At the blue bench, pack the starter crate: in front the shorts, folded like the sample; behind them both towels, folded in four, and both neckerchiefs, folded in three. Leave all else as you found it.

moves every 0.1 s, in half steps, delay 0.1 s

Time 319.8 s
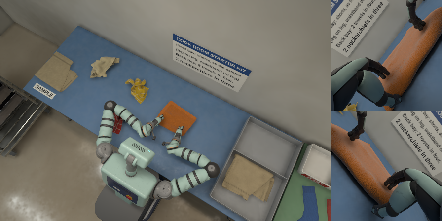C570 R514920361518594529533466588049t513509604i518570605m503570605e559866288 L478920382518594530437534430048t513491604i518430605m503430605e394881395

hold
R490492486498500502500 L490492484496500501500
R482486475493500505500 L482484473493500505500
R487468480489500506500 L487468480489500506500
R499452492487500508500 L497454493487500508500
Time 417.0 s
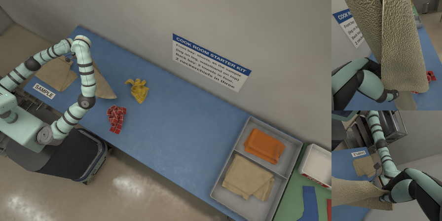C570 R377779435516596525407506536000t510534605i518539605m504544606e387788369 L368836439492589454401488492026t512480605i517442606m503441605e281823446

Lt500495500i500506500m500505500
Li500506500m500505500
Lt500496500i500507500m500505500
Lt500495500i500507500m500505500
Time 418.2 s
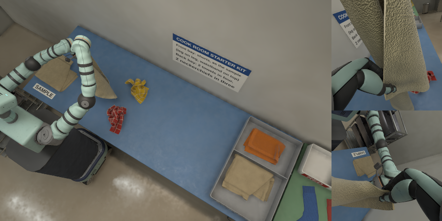C570 R377779435516596525407506536000t510534605i518539605m504544606e387788369 L368836440492589455401488492001t512470606i518456606m503458606e281823446

Lt505461478i496526486m501512492
hold
hold
Lt506461478
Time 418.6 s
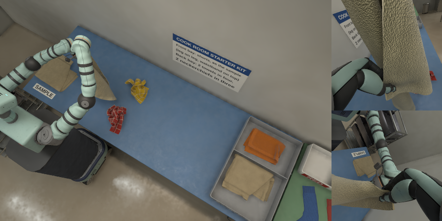C570 R377779435516596525407506536000t510534605i518539605m504544606e387788369 L368836440492589455401488492000t512469605i518458606m504459605e281823446

L498498498
hold
L498496500
L498496500
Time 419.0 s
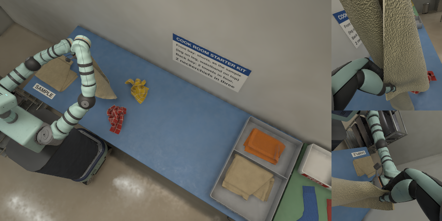C570 R377779435516596525407506536000t510534605i518539605m504544606e387788369 L368836439492589454401488492000t512469605i518458606m504459605e281823446

hold
L498498498
hold
hold
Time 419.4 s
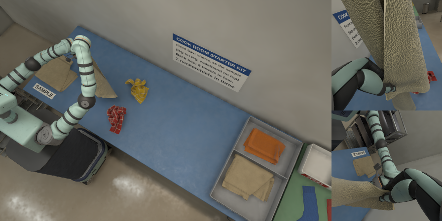C570 R377779435516596525407506536000t510534605i518539605m504544606e387788369 L369836440492589455401488492000t512469605i518458606m504459605e282822446

L498496498
hold
hold
L498498500
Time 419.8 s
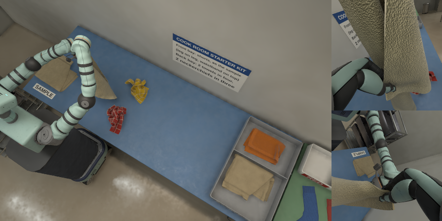C570 R377779435516596525407506536000t510534605i518539605m504544606e387788369 L369836440492589455401488492000t512469605i518458606m504459605e282822445

hold
hold
hold
hold
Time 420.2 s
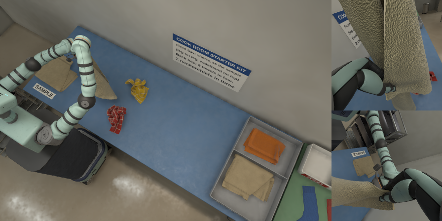C570 R377779435516596525407506536000t510534605i518539605m504544606e387788369 L370836440492589454401488492000t512469605i518458606m504459605e283822445

hold
hold
hold
hold
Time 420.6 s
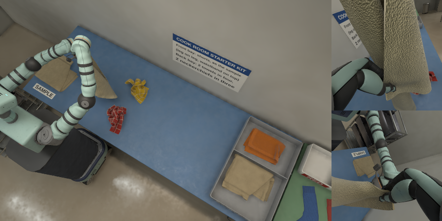C570 R377779435516596525407506536000t510534605i518539605m504544606e387788369 L369836440492589455401488492000t512469605i518458606m504459605e283822445

hold
hold
hold
hold
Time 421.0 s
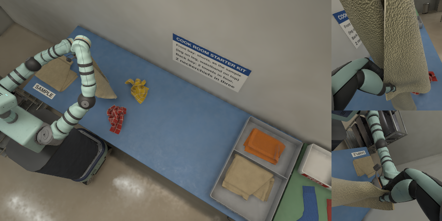C570 R377779435516596525407506536000t510534605i518539605m504544606e387788369 L369836440492589455401488492000t512469605i518458606m504459605e283822445

R494496497500504502500 L493496503
R494496497501510504500 L489494506504498499500
R494498497501518504500 L484492512507498497500
R494498497501524506500 L483490516507498497500
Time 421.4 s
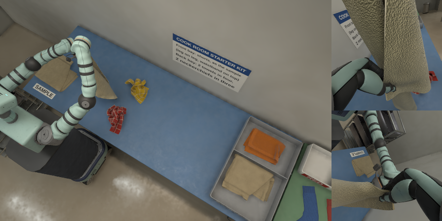C570 R377779434515596525409504542000t510534605i518539605m504544606e389789368 L368836441493590456401488491000t512469605i518458606m504459605e281822447

R494498497503526507500 L483488518508496499500
R495498495503526507500 L481488515508496499500
R495498495503524509500 L481488517509496497500
R494496497503524509500 L483486518509498497500
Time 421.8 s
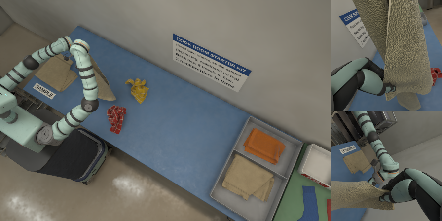C570 R377780434515596523419498559000t510534605i518539605m504544606e392791364 L365834445496592462401490488000t512469605i518458606m504459605e277822449

R494498497501526506500 L483486518506498499500
R495500495501526506500e509510491 L483486516506496499500
R495498495503526507500 L483486516509496497500
R495498495503526507500 L483484516509496497500
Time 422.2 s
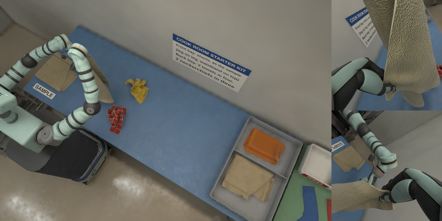C570 R377780433514597522431494572000t510534605i518539605m504544606e394792362 L363832449497594466401492485000t512469605i518458606m504459605e275821451

R495498495501526508500 L483484516508496499500
R493498495501524506500 L483484516508498499500
R493498495503524507500 L483484516509496497500
R495500495503526507500 L483484516509494497500
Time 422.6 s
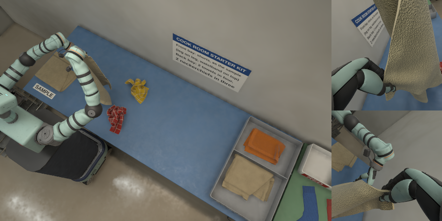C570 R376780433513597521446489584000t510534605i518539605m504544606e396793358 L360830453499596472402494482000t512469605i518458606m504459605e272819453

R495500495501526506500 L483484516509494497500
R495498495501526506500 L483482516509496497500
R495498493503526505500 L483480518510494498500
R495500493503526505500 L483480516510494500500
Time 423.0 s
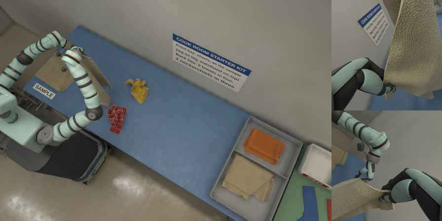C570 R376781432512597520467485593000t510534605i518539605m504544606e397792353 L357826458503598480403498477000t512469605i518457606m504459606e268817455

R493500493503526507500 L484478514508494499500
R495500493501526506500 L485478516509494497500
R495500493501526504500 L485478516510494498500
R495500493503526505500 L483476516510494498500
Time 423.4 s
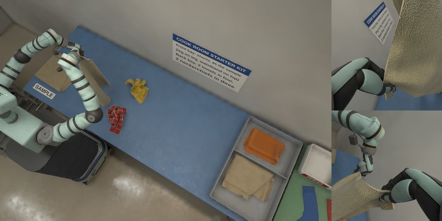C570 R375782431512597519485483597000t510534605i518539605m504544606e398791351 L355822461504599486404500473000t512469605i518458606m504458606e266816456

R493502493503526507500 L483476516509494497500
R493502493501526506500 L486476514509494497500
R495500491501526504500 L486476512510494498500
R497500491501526504500 L486476510510494498500
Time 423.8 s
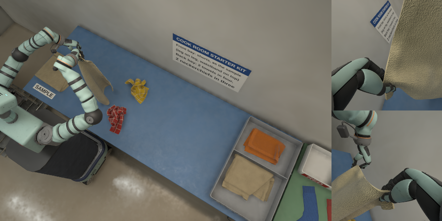C570 R375783429511598518505481598000t510534605i518539605m504544606e398789348 L352818465506600493405504469000t512469605i518458606m504458606e264813457

R495500493501526504500 L486474510508494499500
R495502493503526505500 L487472508508494499500t506462478
R495502493503526505500 L489474506510494498500
R495502493501526504500 L489474506510494498500
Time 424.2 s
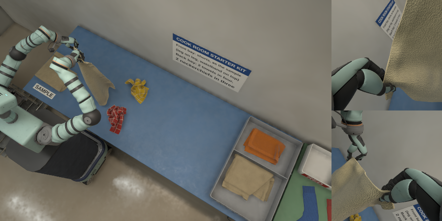C570 R375784428511598518525480595000t510534605i518539605m504544606e397787346 L350813468507600501407507465000t512469605i518458606m504458606e262810457

R493500493502526502500 L489472506508494499500
R493500493502526500500 L489472504508496499500
R495502493500526500500 L489472504508496499500
R495502495500526500500i496478486 L489472504510496500500
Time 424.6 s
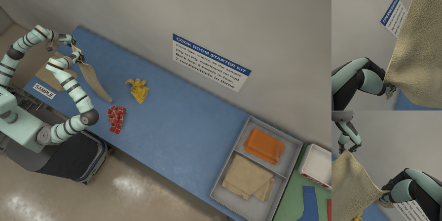C570 R374785427513598517544479587000t510534605i518539605m504544606e395783345 L348807470508599508408511462000t512469605i518458606m504458606e261806457

R493502495502526502500 L491470505510496498500
R493502493502528502500 L491470503509494497500
R495502493500528500500 L492468501508494499500
R495504493500526500500 L491466503510496500500
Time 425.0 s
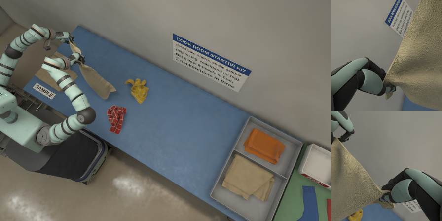C570 R374786426515598514562480576000t510534605i518539604m504544606e392779345 L347802471509598515410514459000t512469605i518458606m504458606e260803456

R495504495502526500500 L491466503510496500500
R493504495502526500500 L494466501508496499500
R493502493502526500500 L494466501508496499500
R495502493500526500500 L494468499509496497500i496525485
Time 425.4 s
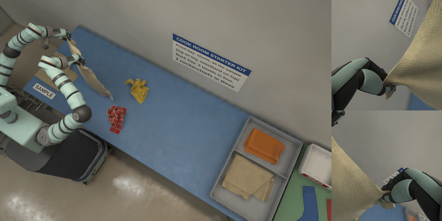C570 R373788425517598512576479562000t509534605i518539604m504544606e388774346 L346795472508597522411517457000t512469605i518458606m504458606e261798455

R495502495500522500500 L494474499508496499500
R494500497502516500500 L494478499506496499500
hold
R498498498 L498494498
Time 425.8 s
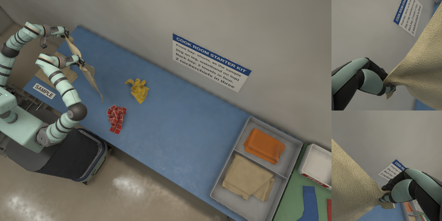C570 R373789424518598510585479548000t509534605i518539604m504544606e384770347 L345789473508596528413520456000t512468605i518457606m504458606e261795453

Lm500513492
hold
hold
hold
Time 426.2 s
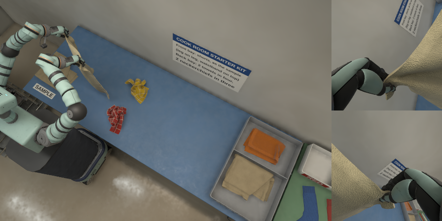C570 R373789424518598510585479548000t509534605i518539604m504544606e384770347 L345789473509596528413521456000t512468605i519457606m504458606e261795453

R494496497
hold
hold
hold
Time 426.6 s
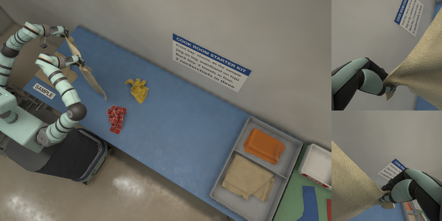C570 R373789424518598510585479548000t509534605i518539604m504544606e384770347 L345789473509596528413521456000t512468605i519457606m504459605e261795453

hold
hold
hold
hold
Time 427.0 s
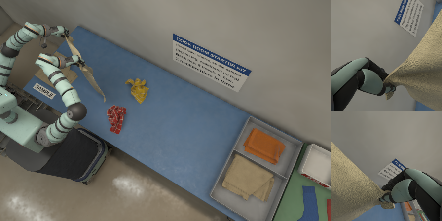C570 R373789424518598510585479548000t509534605i518539604m504544606e384770347 L345789473509596528413521456000t512468605i519457606m504459605e261795453

hold
hold
hold
hold
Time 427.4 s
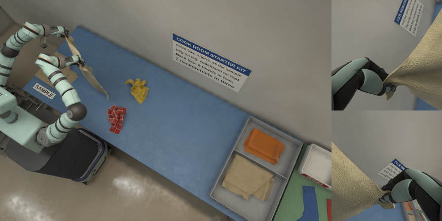C570 R373789424518598510585479548000t509534605i518539604m504544606e384770347 L345789473509596528413521456000t512468605i519457606m504459605e261795453

hold
hold
hold
B500499500
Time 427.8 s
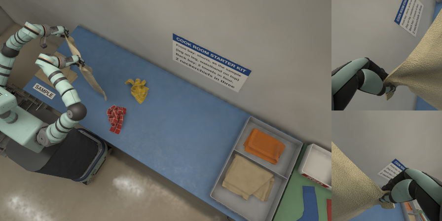C570 R373789424518598510585479548000t509534605i518539604m504544606e384770347 L345789473509596528413521456000t512468605i519457606m504459605e261795453

B500494500
B500486500
R503498494500500502500 B500479500
B500472499
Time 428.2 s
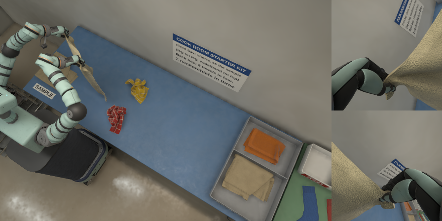C570 R374789423519598510585479548000t509534605i518539604m504544606e387770345 L346789472509596528413521456000t512468605i519457606m504459605e264795452

B500465499
B500459500
B500454500
B499449499
